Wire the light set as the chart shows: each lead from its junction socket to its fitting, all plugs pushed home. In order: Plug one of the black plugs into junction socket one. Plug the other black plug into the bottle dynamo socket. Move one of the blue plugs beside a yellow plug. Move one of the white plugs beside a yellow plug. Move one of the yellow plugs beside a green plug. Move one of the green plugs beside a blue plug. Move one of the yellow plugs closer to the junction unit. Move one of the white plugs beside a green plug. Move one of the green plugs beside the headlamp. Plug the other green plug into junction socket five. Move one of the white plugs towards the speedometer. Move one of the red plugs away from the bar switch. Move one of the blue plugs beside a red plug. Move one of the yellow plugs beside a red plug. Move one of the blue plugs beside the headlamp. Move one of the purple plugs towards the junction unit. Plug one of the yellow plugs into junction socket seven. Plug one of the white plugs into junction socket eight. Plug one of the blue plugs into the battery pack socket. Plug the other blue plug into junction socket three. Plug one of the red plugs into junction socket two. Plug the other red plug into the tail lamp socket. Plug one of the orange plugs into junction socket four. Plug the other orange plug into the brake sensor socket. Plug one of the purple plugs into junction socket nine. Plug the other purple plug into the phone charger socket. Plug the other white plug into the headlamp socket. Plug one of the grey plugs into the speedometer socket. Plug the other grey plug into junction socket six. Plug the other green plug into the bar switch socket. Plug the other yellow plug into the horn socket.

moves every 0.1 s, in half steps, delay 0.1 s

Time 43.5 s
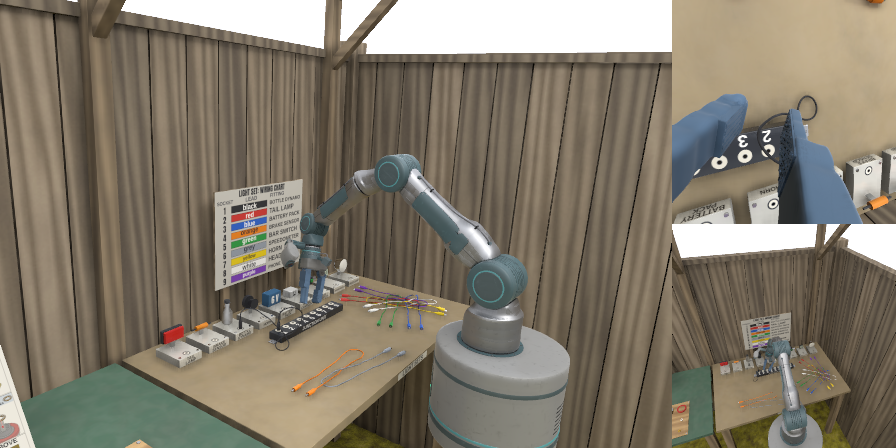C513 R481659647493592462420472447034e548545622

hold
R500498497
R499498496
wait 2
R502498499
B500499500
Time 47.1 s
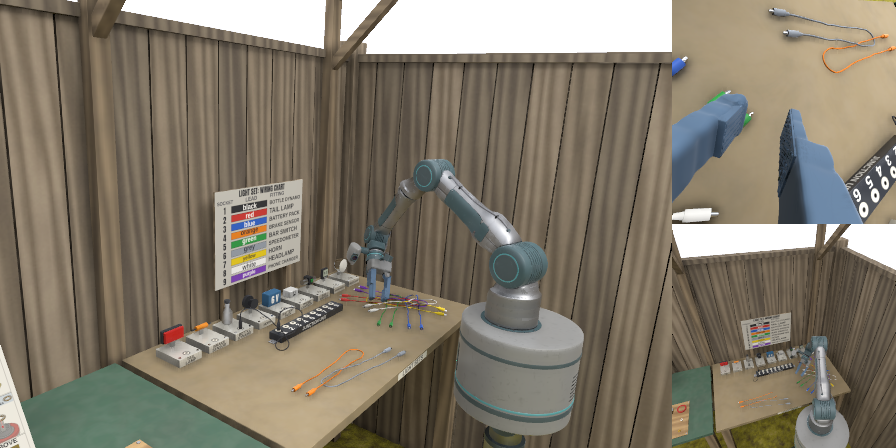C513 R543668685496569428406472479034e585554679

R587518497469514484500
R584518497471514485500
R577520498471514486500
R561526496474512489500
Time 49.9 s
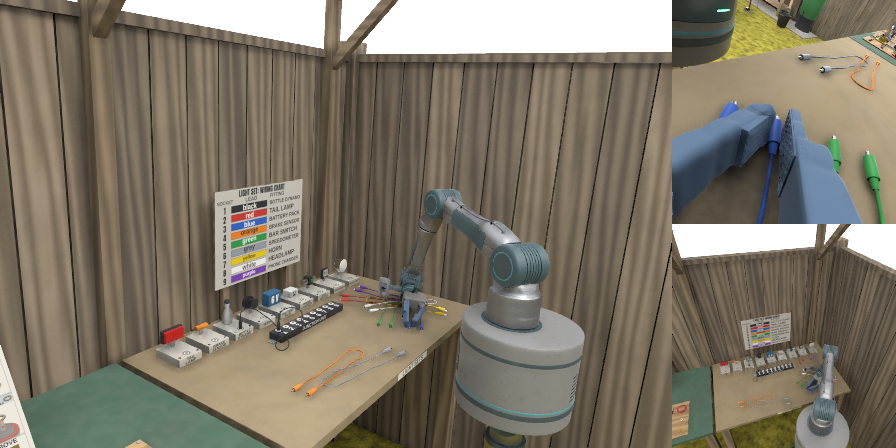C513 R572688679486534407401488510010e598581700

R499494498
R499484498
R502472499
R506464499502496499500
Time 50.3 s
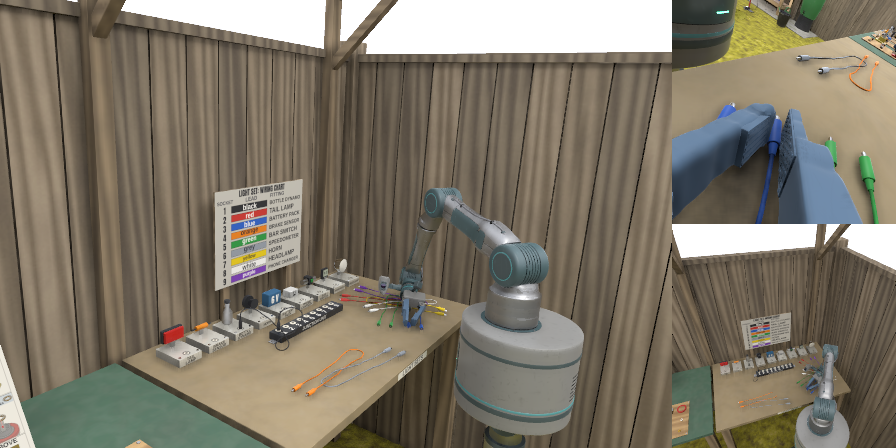C513 R572686679486535407401487510010e598580699

R513456502502488499500
R515450508500480500495
R526452512500470500500
R536460517500464500500
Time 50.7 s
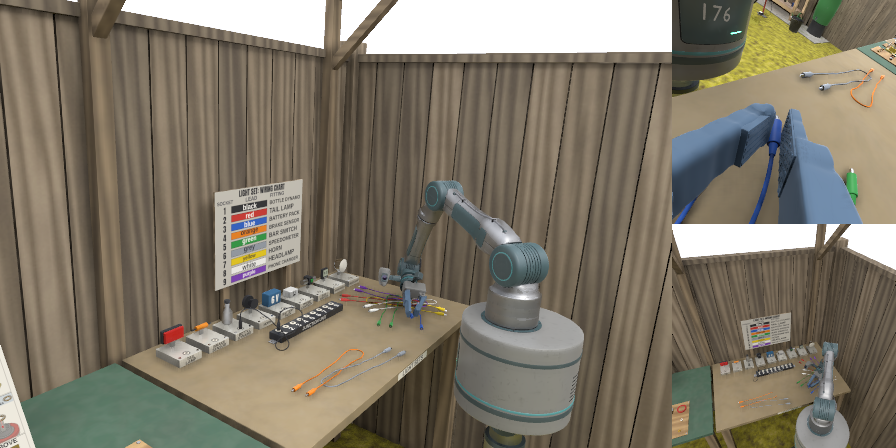C513 R575677681496536407401487500010e598573697

R547470523498460501500
R554478527498460501500
R556482528500460498500
R556482529500460498500
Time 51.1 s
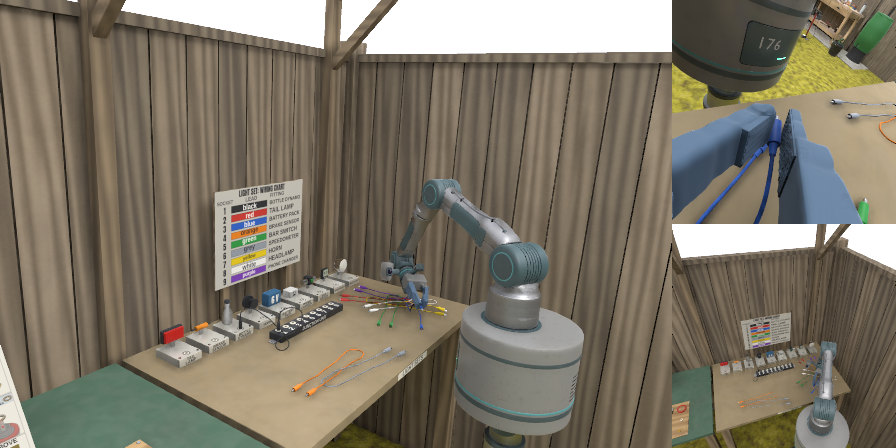C513 R585672686521536409405487472010e596571695

R555486534500460500500
R554490536500460500500
R552494539500460500500
R551496541500458500500
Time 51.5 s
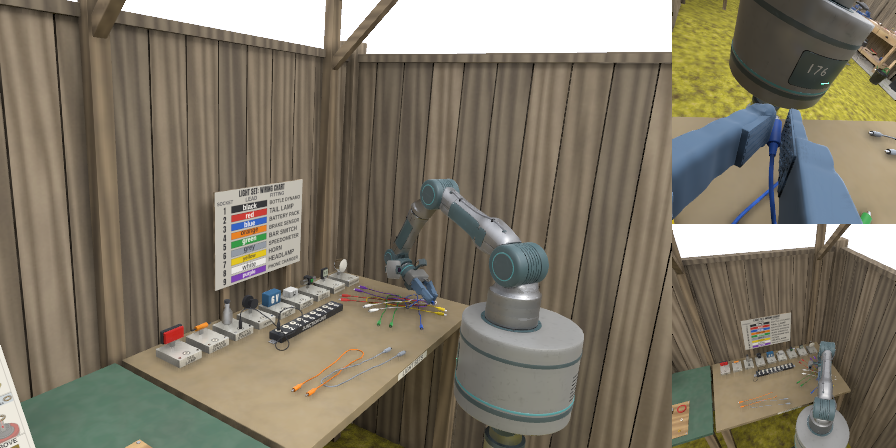C513 R596669694546536419416487447010e594571694

R551498541500458500500
R551500541500460500500
R551500541500460500500
R549500543500460500500
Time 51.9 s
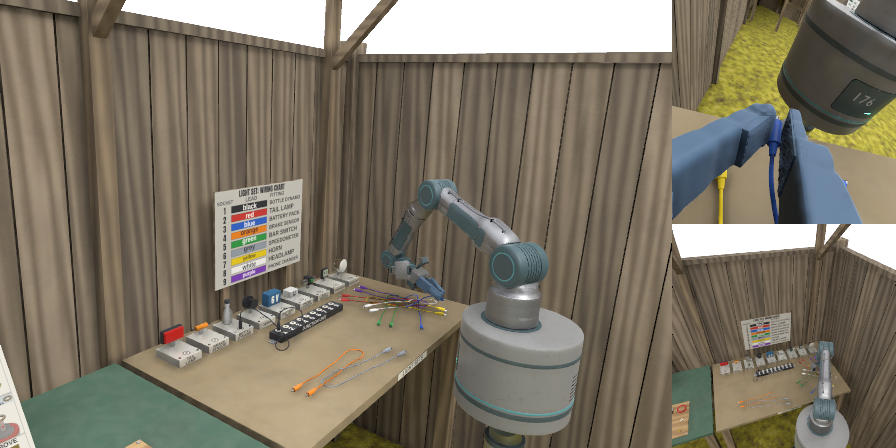C513 R607669703567536435435487425010e592572693

R545502543501458498500
R544510543500458500500
R541518542500458500500
R539524543502460501500
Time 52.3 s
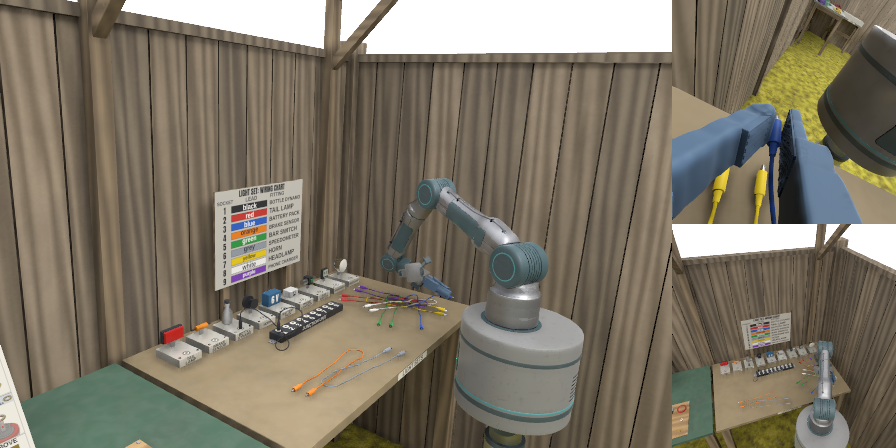C513 R616671713583535457459487410010e590571692

R538526542501460501500
R537528542500460500500
R534528540500462500500
R529530536501464502500
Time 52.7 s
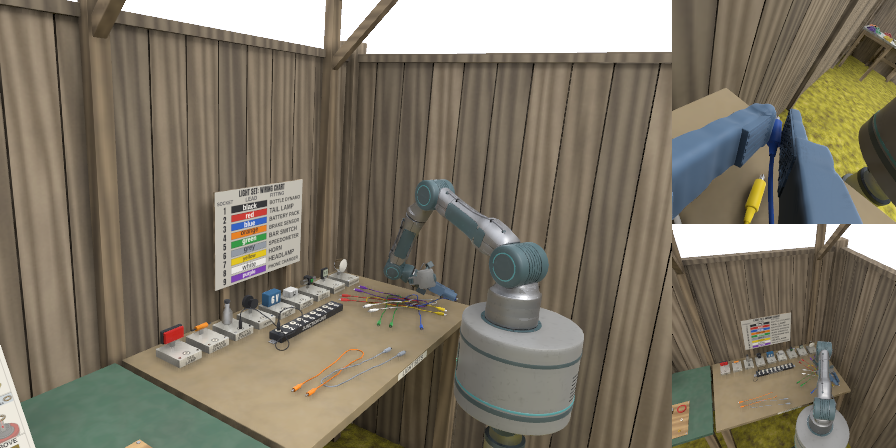C513 R624677722592535482486487402010e589572692

R520530526501466502500
R511530512501472502500
R504528505500476500500
R503526501500480500500
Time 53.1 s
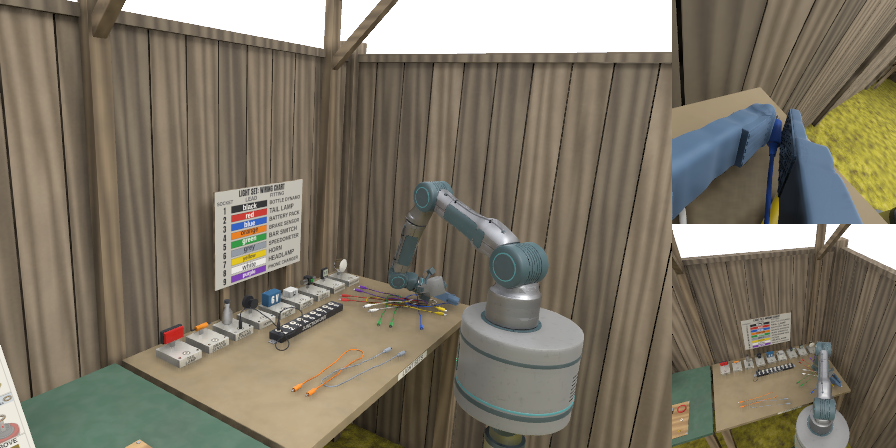C513 R628683728593536503508487401010e588573692

R500520500500486500500
R499512498501492502500
hold
hold
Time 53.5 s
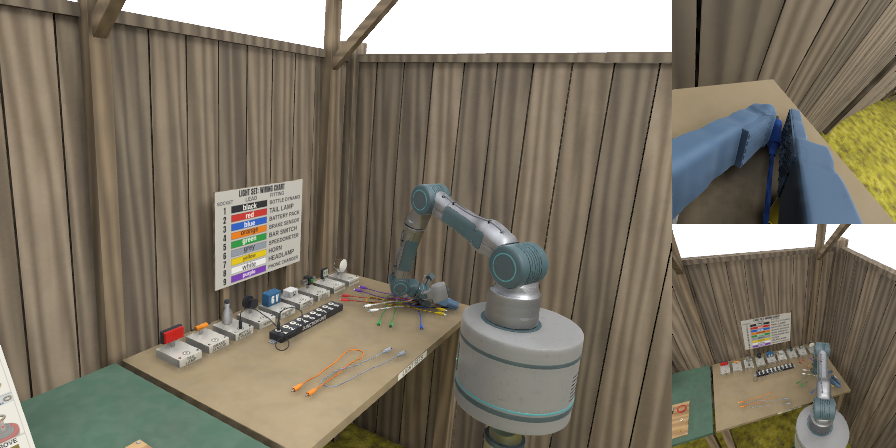C513 R628688728593536512518487402010e586576691

R501496498500500500500
hold
R501498498500500500510
R501498498500500500508
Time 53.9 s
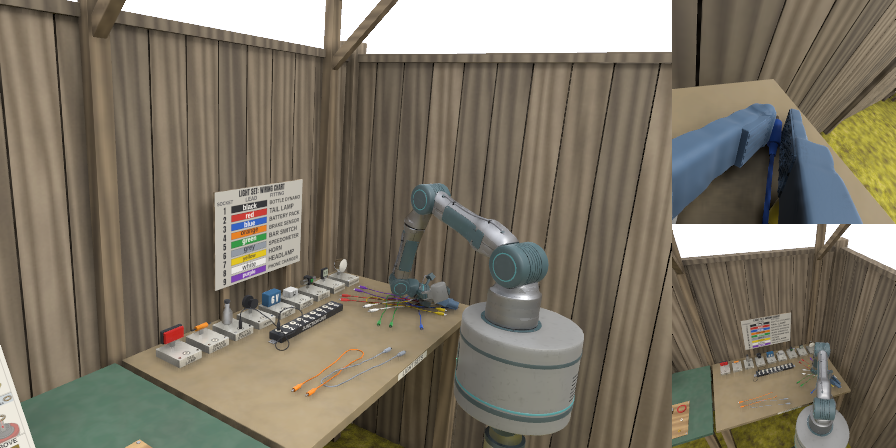C513 R628687728592536512518487402010e586575691

hold
hold
R501496498
R501484496
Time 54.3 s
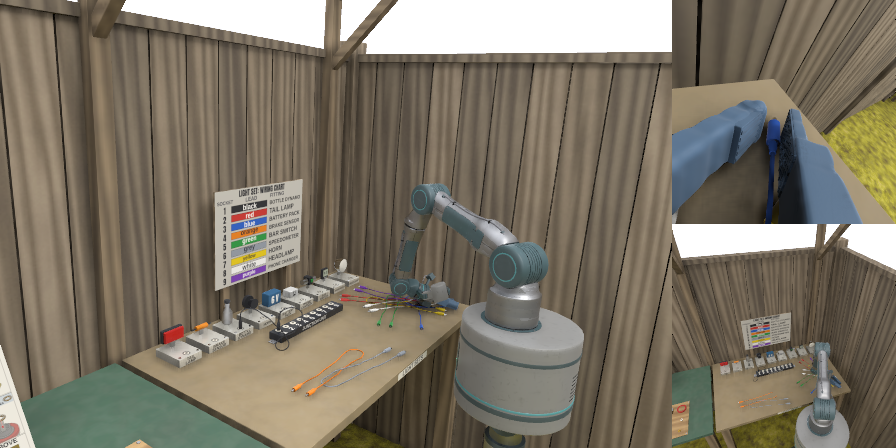C513 R628688728592536512518487402018e586576691

R500472494500500500516
R494460491
R489458488
R490470492
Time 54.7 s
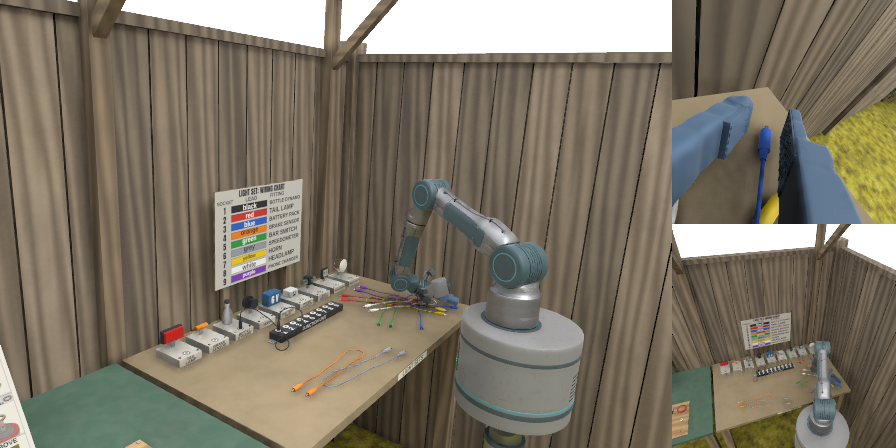C513 R627682727592536512518487402034e586571690

hold
hold
R501496498
hold
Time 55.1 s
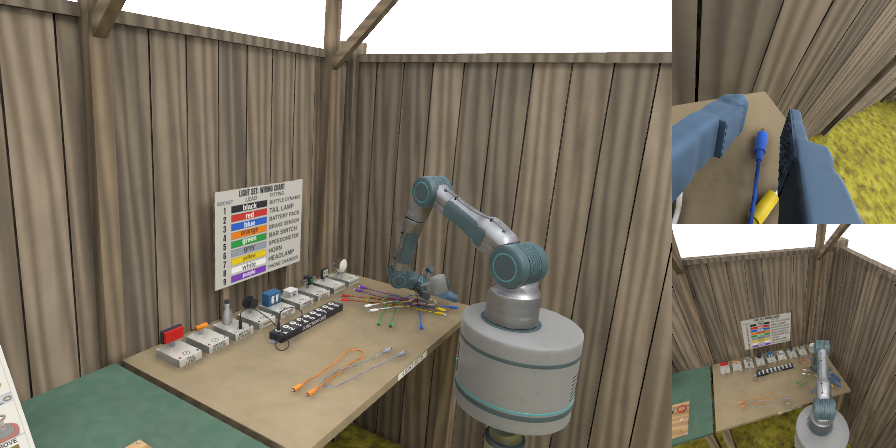C513 R626680727592536512518487402034e586568688

hold
hold
R499494498507504502500
R497488497512510507500
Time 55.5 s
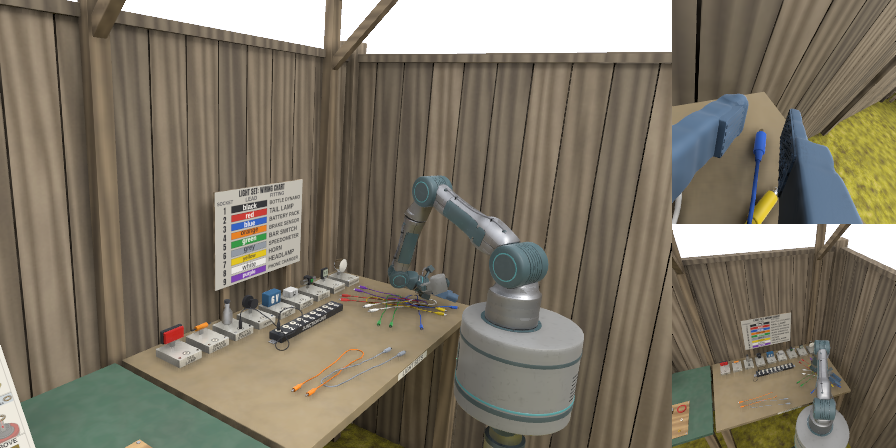C513 R626679727592536512518487402034e586568688

R493480495517518513500
R491476495521522515500
R491474495524524516500
R492474494525524517500
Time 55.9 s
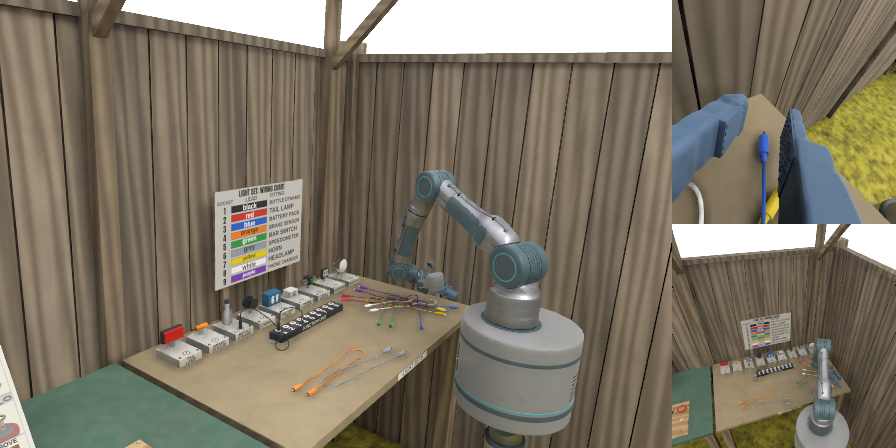C513 R624676726590543505505502400034e588563687

R491474494524524518500
R491474495525524518500
R490474496524524518500
R490474495525524517500
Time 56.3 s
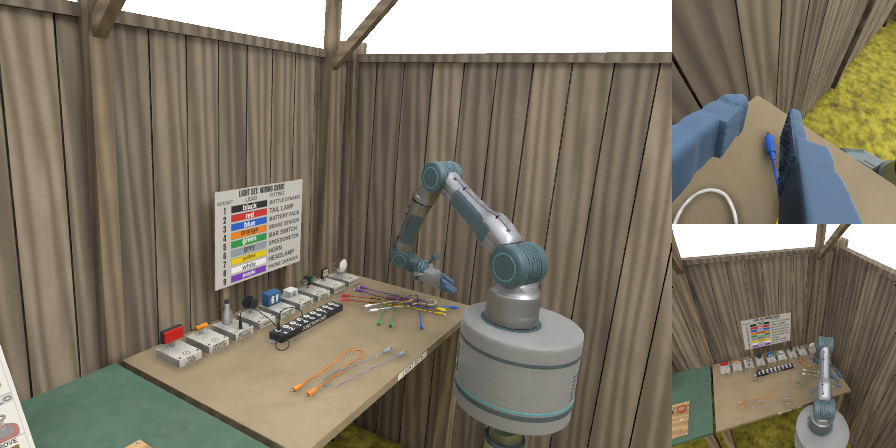C513 R622671726584554499486520403034e592555685

R490474495524524517500
R489476496525524517500
R489476495525524517500
R490474495526524518500
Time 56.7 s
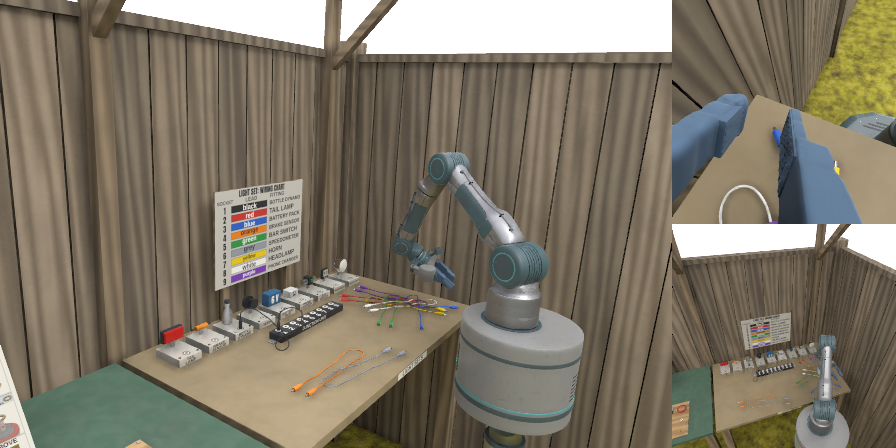C513 R620666725576564496467534412034e596547681

R490472496525522517500
R490474498524522518500
R490476498524524519500
R490474498523524517500
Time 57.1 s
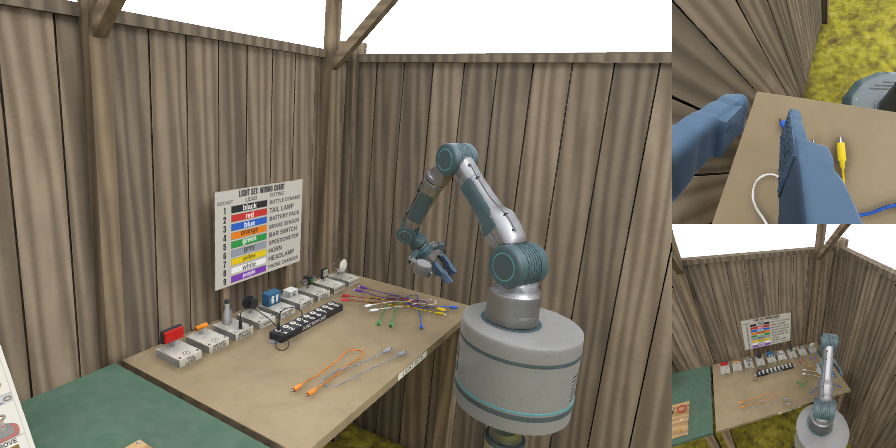C513 R617661725567574496448543426034e601539676

R490474496523524517500
R488474497525524517500
R488472498525524517500
R488472498525522517500
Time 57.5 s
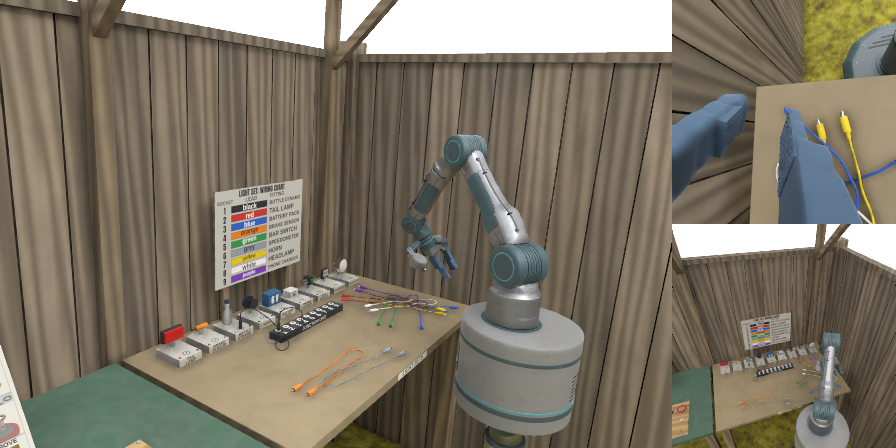C513 R615656725557582499431547446034e606532671

R490474498524522519500
R490474498524524518500
R490472500524524518500
R488472498524524518500
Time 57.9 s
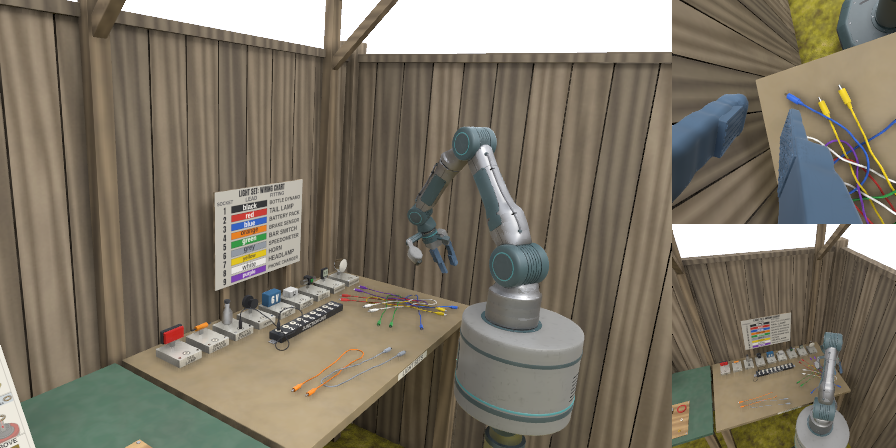C513 R613651725546588506417546467034e611525664

R488472498525524517500
R490474499525522517500
R490472499525522518500
R490472499524524518500
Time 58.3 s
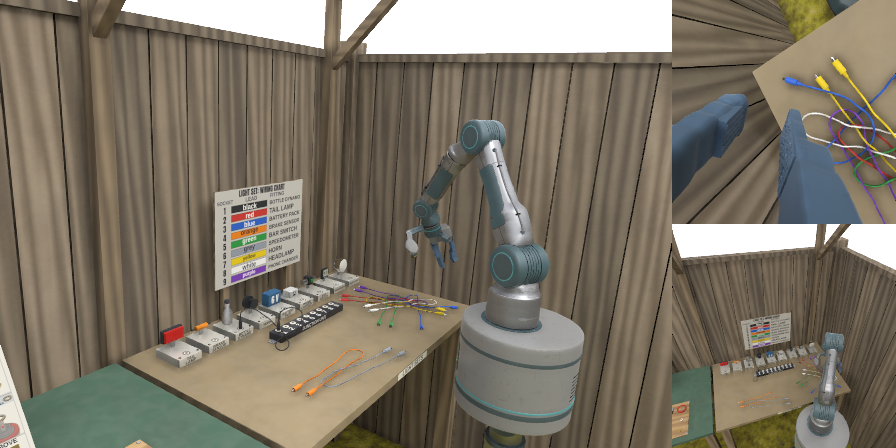C513 R610646726537592515408539490034e615519657

R490472499524524517500
R488472500525522517500
R489472498525522516500
R489472498524524518500
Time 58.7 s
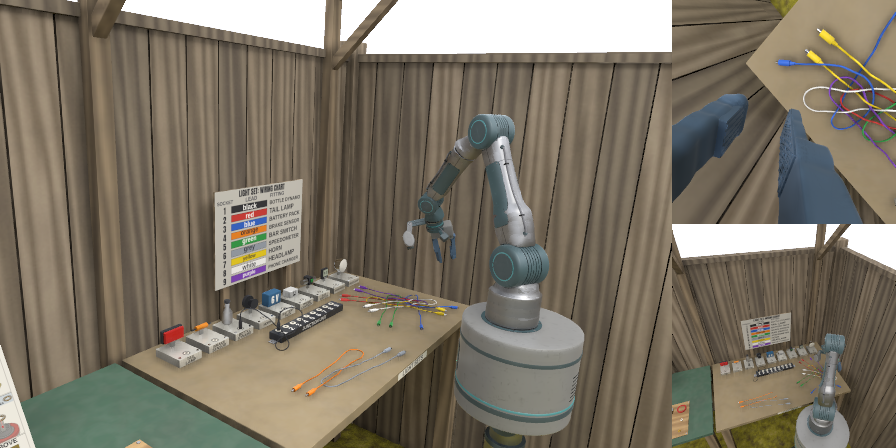C513 R608640726529592526404527512034e618514649

R490470500525524519500
R492470500526522518500
R491472499524520516500
R491476499520520514500
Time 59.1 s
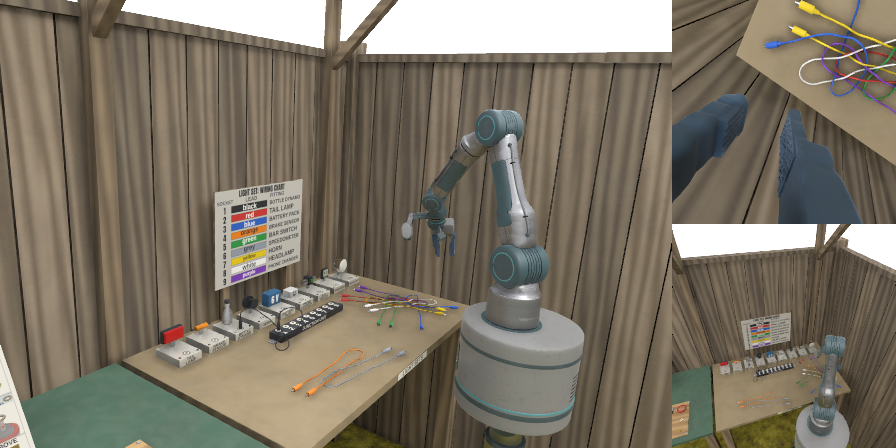C513 R606634726523589539406510532034e621511641

R493482498515516512500
R497488497509510507500
R499492498505504502500
hold
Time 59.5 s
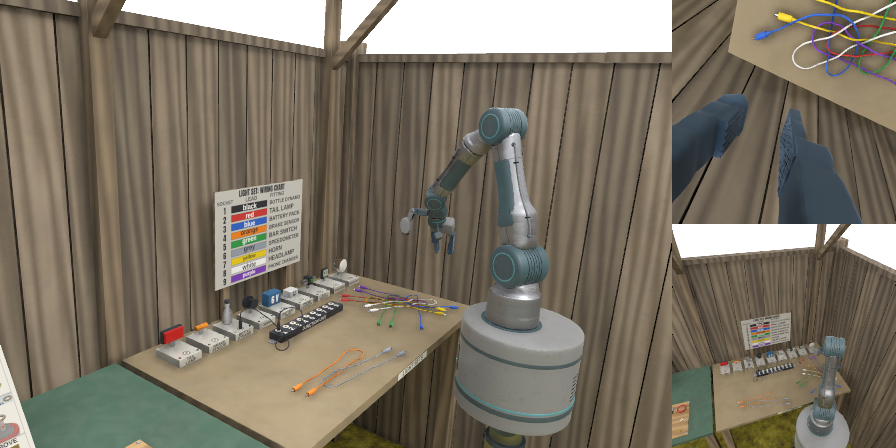C513 R604631727521587545409500542034e623509637

hold
hold
R491506495494502507500
R479516492489504514500
R470526492483506521500
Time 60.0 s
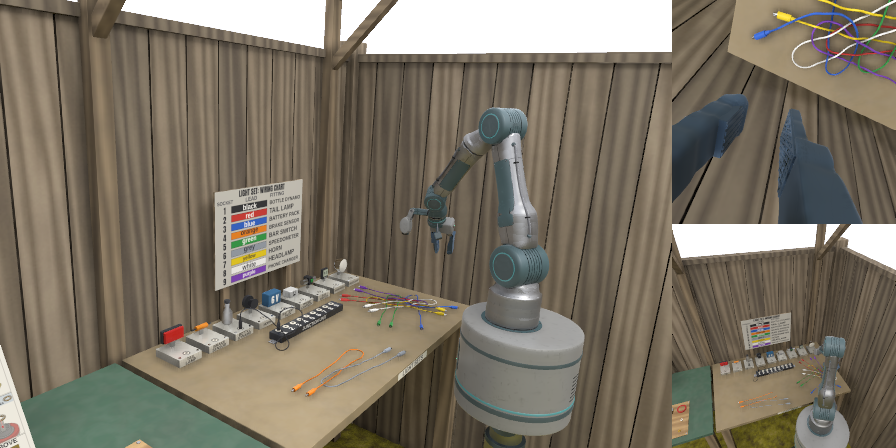C513 R604632727520588544410499543034e623509638

R462532489479508525500
R457534489477510526500
R454534489476510528500
R454536489477510530500
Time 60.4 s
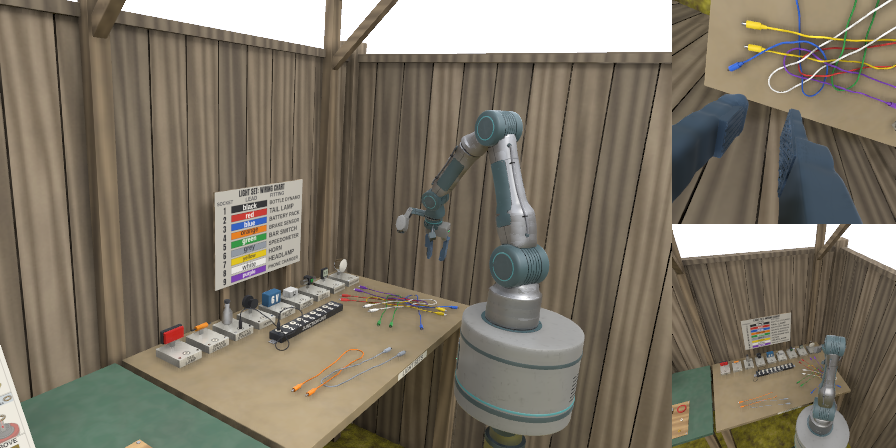C513 R596639725507595530413491548034e621512644

R456536489475510531500
R455534487475510529500
R455534488475510529500
R455534488477510528500
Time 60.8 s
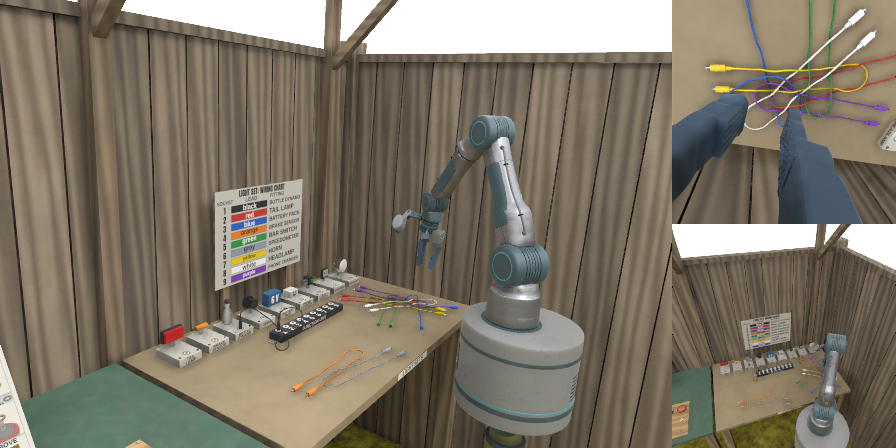C513 R586647723488598512420483557034e620516653

R455532488477510528500
R455532488476510531500
R453532489476510531500
R453532488475510531500
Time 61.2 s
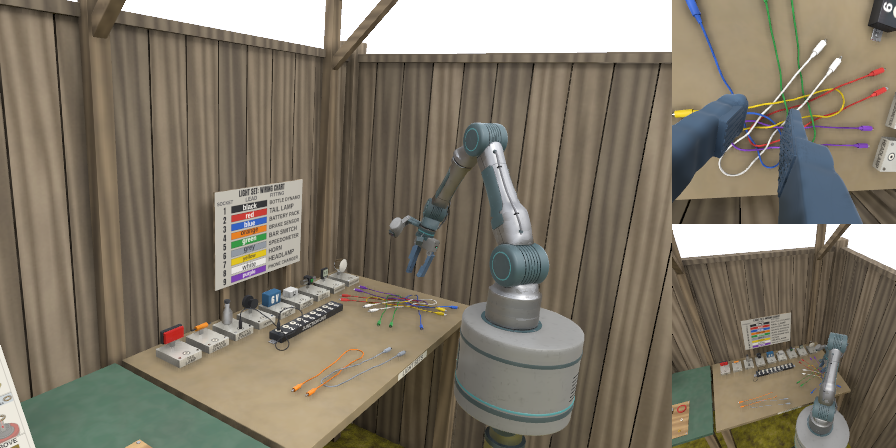C513 R576654722468595497428478566034e618522664

R454532489475510530500
R455532488476510529500
R456530489475510528500
R454530488475508529500
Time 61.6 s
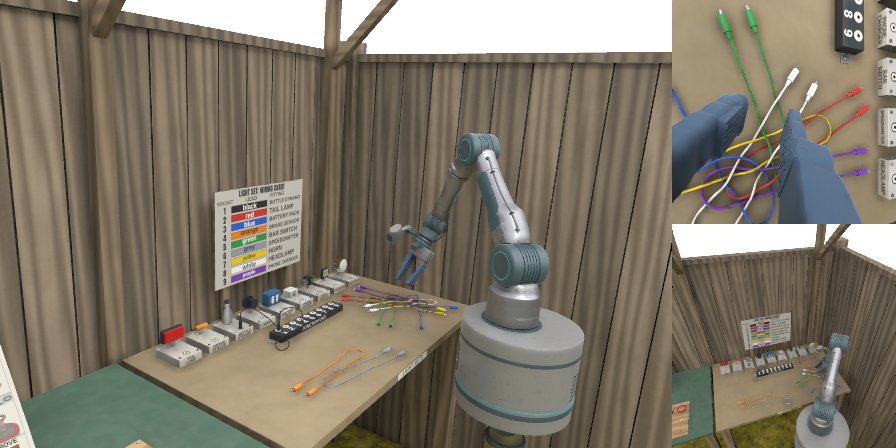C513 R566662720448584484438476575034e617532675

R456530489476510529500
R456530488476510529500
R456530490476510530500
R456530491475510529500
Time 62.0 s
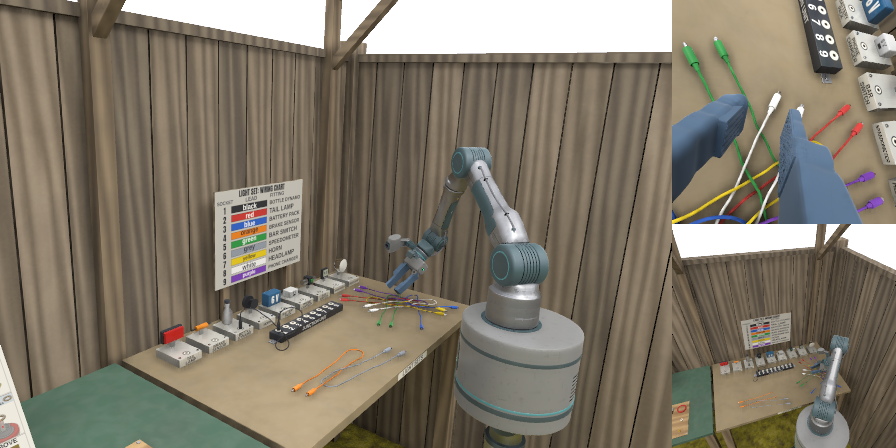C513 R556668719431568475448478583034e615544687

R461530492476510529500
R469532492477510528500
R481532494479510526500
R492524495484506521500
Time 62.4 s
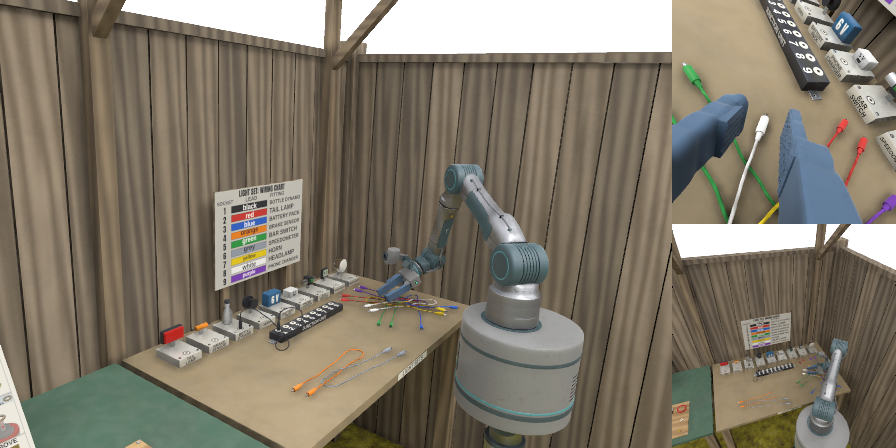C513 R548675718417547470458484589034e613560697

R497516496492504513500
R500506496496502506500
hold
hold
